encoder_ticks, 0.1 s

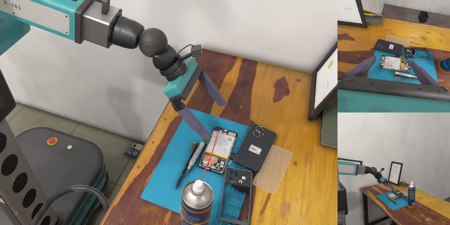R joints 84 77 50 -8 -36 12, 100 -731 112, -2 -66 -75, -100 2 1, 128. Torso joints 669. Camera -538 -852 815, 63 25 -73, 37 -93 0
3007,2927,50,1954,1636,2179,128,669

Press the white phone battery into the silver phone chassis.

done
